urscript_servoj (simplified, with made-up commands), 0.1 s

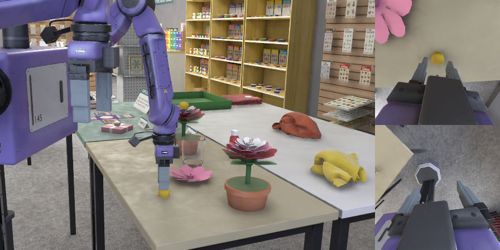R joints 153 68 61 126 -10 -126 101, 345 -247 341, 0 0 -100, 0 -100 0, 94. L joints 141 6 13 128 -37 -22 68, 378 191 42, 0 0 -100, 28 -96 0, 48. Torso joints 832. Base. Camera 631 -946 486, -15 96 -22, 99 16 2
right: servoj([2.6651, 1.1787, 1.0583, 2.2078, -0.1806, -2.2011, 1.7612])
right: rq_move(0)
left: servoj([2.4536, 0.1071, 0.2186, 2.2291, -0.6408, -0.3833, 1.1928])
left: rq_move(126)
set_torso([0.832])
set_base([0.000, 0.000, 0.0000])

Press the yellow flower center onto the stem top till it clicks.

right: servoj([2.6639, 1.1785, 1.0582, 2.2067, -0.1813, -2.2008, 1.7602])
left: servoj([2.3990, 0.0790, 0.2053, 2.2007, -0.6591, -0.3383, 1.1902])
set_base([0.000, 0.000, -0.0003])
